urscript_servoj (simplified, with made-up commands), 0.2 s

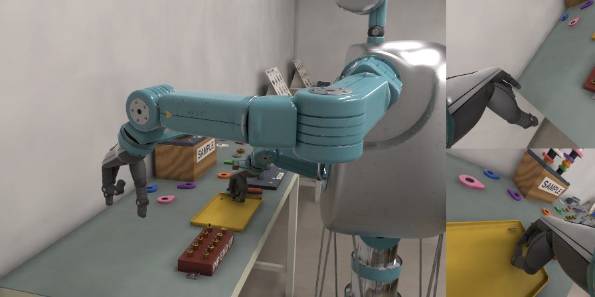R joints 11 2 -33 108 -31 -98 78, 427 -136 3, 11 9 -99, 65 -76 0, 4, tips 18 33 107, 18 61 108, 6 43 74. L joints 44 87 -40 102 91 -54 -6, 461 455 207, 0 0 -100, -95 32 0, 51, tips 15 -1 125, 15 -92 125, 6 -44 74. Torso joints 366. Base. Camera 30 1142 517, 32 -92 -25, -94 -33 0
right: servoj([0.1864, 0.0341, -0.5797, 1.8851, -0.5438, -1.7097, 1.3555])
right: rq_move(244)
right: set_thumb([0.018, 0.033, 0.107])
right: set_index([0.018, 0.061, 0.108])
right: set_middle([0.006, 0.043, 0.074])
left: servoj([0.7705, 1.5124, -0.6902, 1.7725, 1.5918, -0.9384, -0.1080])
left: rq_move(119)
left: set_thumb([0.015, -0.001, 0.125])
left: set_index([0.015, -0.092, 0.125])
left: set_middle([0.006, -0.044, 0.074])
set_torso([0.366])
set_base([0.000, 0.000, 0.0000])

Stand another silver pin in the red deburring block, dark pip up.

right: servoj([0.1818, 0.0356, -0.5792, 1.8754, -0.5437, -1.6957, 1.3625])
right: set_thumb([0.018, 0.033, 0.106])
right: set_middle([0.006, 0.044, 0.074])
